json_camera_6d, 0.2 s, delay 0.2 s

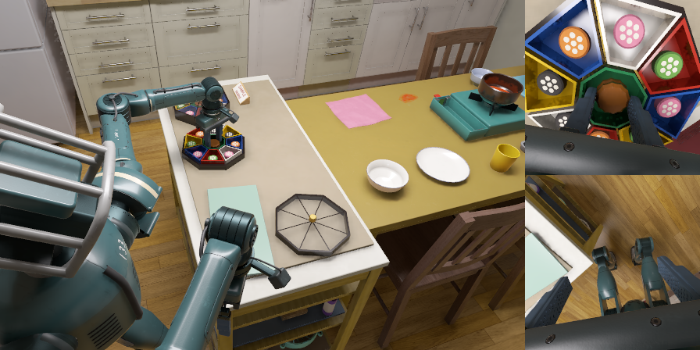R -55 231 739, -5 71 70, -18 68 -71, 110. L -172 -119 1386, -6 71 70, -67 49 -56, 41. Base. Camera 937, 5 -71 -70
{"right": {"position": [-0.055, 0.231, 0.739], "rotation": [0.982, 0.165, -0.096, -0.184, 0.680, -0.710], "gripper": 0.110}, "left": {"position": [-0.172, -0.119, 1.386], "rotation": [0.740, 0.501, -0.449, -0.670, 0.490, -0.558], "gripper": 0.041}, "base": [0.000, 0.000, 0.000]}

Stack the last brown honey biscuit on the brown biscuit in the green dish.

{"right": {"position": [-0.055, 0.231, 0.739], "rotation": [0.982, 0.166, -0.096, -0.184, 0.680, -0.710], "gripper": 0.110}, "left": {"position": [-0.171, -0.118, 1.387], "rotation": [0.740, 0.501, -0.449, -0.670, 0.490, -0.558], "gripper": 0.045}, "base": [0.000, 0.000, 0.000]}
